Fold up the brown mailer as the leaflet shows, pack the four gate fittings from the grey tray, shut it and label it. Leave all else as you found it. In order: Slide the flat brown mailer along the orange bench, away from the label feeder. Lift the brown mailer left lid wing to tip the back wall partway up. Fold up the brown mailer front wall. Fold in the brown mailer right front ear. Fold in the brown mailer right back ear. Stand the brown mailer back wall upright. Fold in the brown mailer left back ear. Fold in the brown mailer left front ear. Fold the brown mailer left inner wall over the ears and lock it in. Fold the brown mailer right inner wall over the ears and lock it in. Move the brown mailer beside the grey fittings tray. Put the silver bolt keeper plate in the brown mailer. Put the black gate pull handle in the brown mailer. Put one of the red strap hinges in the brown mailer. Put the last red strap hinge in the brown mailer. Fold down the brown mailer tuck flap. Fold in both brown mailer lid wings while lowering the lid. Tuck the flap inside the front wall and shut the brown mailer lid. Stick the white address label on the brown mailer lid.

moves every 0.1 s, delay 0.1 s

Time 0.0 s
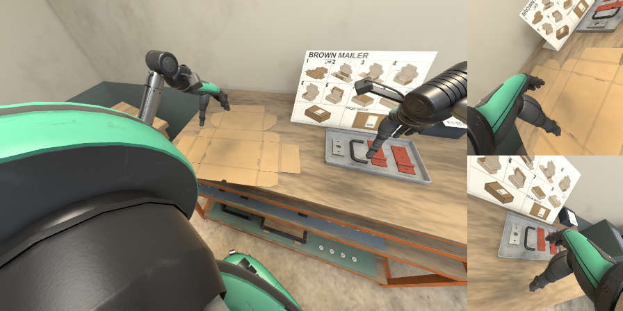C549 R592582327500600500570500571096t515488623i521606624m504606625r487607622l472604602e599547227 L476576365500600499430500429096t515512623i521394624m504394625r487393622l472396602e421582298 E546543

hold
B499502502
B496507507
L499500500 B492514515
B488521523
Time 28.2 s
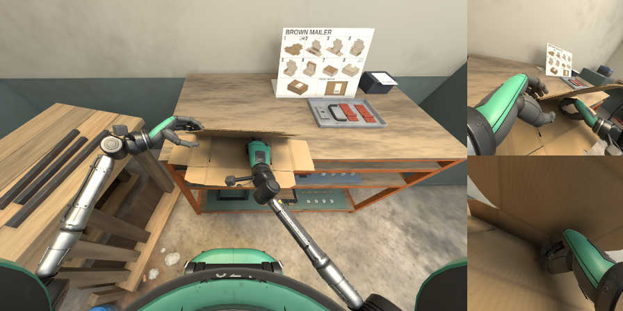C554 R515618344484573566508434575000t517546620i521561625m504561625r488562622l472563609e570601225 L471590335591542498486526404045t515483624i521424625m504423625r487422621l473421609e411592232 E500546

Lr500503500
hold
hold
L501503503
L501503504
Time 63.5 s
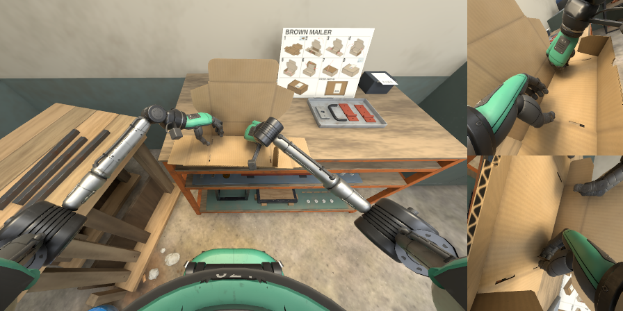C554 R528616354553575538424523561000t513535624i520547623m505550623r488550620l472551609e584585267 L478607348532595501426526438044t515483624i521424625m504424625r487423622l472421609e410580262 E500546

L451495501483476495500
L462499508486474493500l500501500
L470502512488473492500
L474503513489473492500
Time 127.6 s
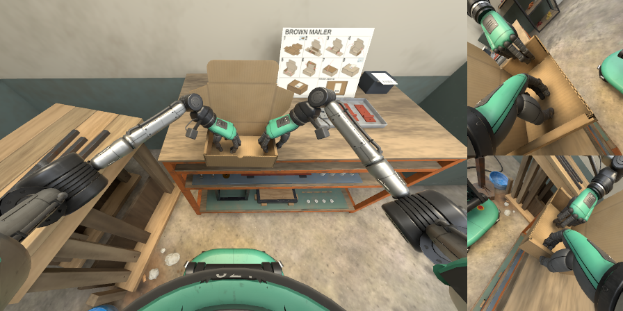C554 R538609339509600504400509501016t515544623i523576625m506575625r490542558l478541553e594577269 L494617343499600500400499503027t516474624i524432624m506432625r490459564l478461559e420567281 E500546

R500499502500500505500
R500499502500500505500t505532482i498484497m499484495r500501499
R500500502500500505500t505533481i498485497
R501500502499500505500t505534480i498485497l501501499
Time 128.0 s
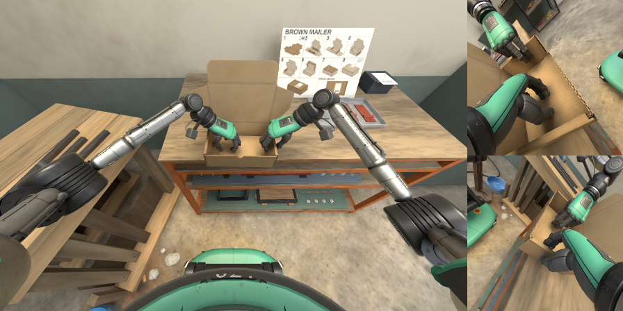C554 R538609339502600504400502500013t515545623i523573625m506573624r490543558l478541552e594577268 L494617343499600500400499503027t516474624i524432625m506432625r490459564l478461559e420567281 E500546

R501500502499501505500t505535479i499485496m500485495r500500499
R501500502500501506500t506536478i499484496m500485494
R501500502500501506500
R501500502499500505500
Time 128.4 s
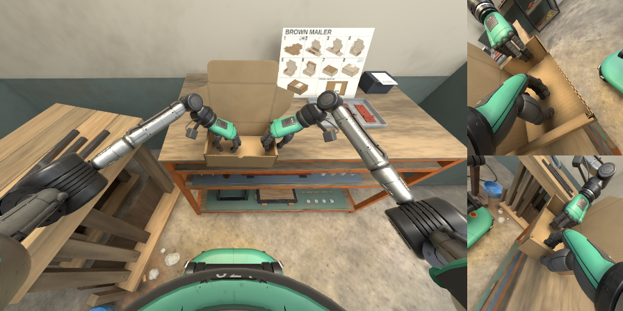C554 R538609339496600504400496501012t515545623i523572625m506572625r490544558l479542552e595578266 L494617343499600500400499503027t516474624i524432625m506432625r490459564l478461559e420567281 E500546

R500500502499500504500
R500500502
hold
hold
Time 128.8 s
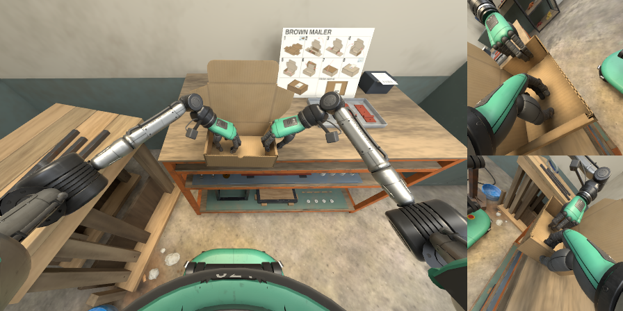C554 R538609340492600504400492500011t516546623i523572625m506572624r490544558l479542552e595579265 L494617343499600500400499503027t516474624i524432625m506432625r490459564l478461559e420567281 E500546

hold
R500498502t504533481i499486496m499487495r500500498l500500499
R500496502t503526487i499490498m500491497
R500495502500500500500t502518492i499495499m500495498
R499493502t501513494i499498499m500497499
Rt500509496i500499499m500498499
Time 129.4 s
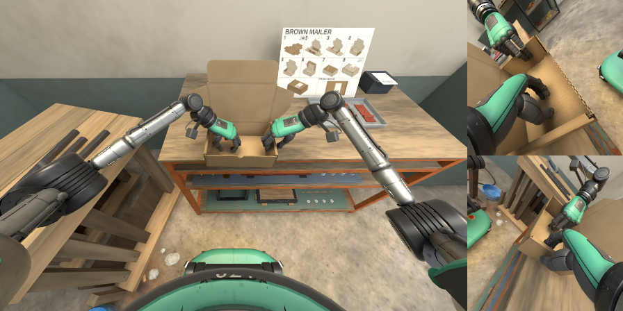C554 R538609339493600504400493500012t516546623i523573625m506572625r490544557l478542551e595578265 L494617343499600500400499503027t516475624i524433624m506433625r490459564l478461559e420567281 E500546

Rt500507497i500499499m500499499
Rt500505498i500501500m500501500
R499500501t500504498
Rm500499500
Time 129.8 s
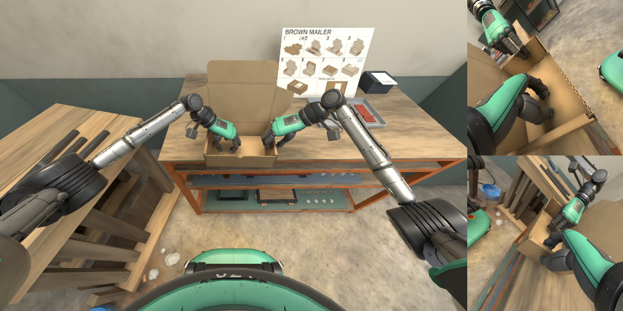C554 R538607340492600505400492500014t515545623i523574624m506573624r490544556l478542550e595578266 L494617343499600500400499503027t516474624i524432624m506433625r490459564l478461559e420567281 E500546

Rt500506498l500500501
Rt500506499m500499500r500499500
Rt500505499r500499501
Rt500507498m500498500l501499501
